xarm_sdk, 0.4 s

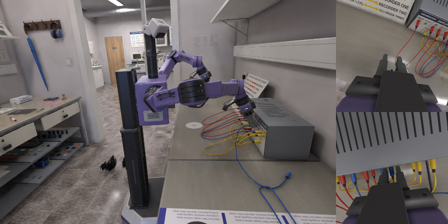R 548 -270 113, 42 -7 -91, -17 -99 0, 23. L 427 130 223, 43 1 -90, 0 -100 -1, 26. Base. Camera 126 -1136 486, 0 95 -31, 100 -2 -6
right.set_servo_cartesian([548.0, -270.1, 113.3, 179.7, -25.1, -9.5])
right.set_gripper_position(212)
left.set_servo_cartesian([427.4, 130.3, 222.9, -179.6, -25.2, -0.1])
left.set_gripper_position(236)
base.move(0.0, 0.0, 0.0)

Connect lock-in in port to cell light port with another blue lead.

right.set_servo_cartesian([538.4, -272.7, 131.8, 179.7, -25.0, -8.5])
left.set_servo_cartesian([427.5, 130.4, 222.8, -179.7, -25.2, -0.1])
